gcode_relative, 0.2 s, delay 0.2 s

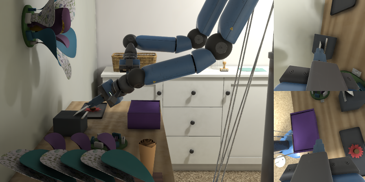R 555 -104 928, 4 53 -85, 100 -8 0, 0. L 705 124 901, 80 -30 -51, -52 6 -85, 0. Base. Camera 560 1502 1253, -2 -98 -21, -100 3 0

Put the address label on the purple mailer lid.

T1 G91 G1 X0.0 Y0.0 Z0.0 A0.0 B0.0 C0.0 S0.2
T2 G91 G1 X-23.9 Y-16.4 Z5.1 A0.1 B0.0 C0.5 S0.0
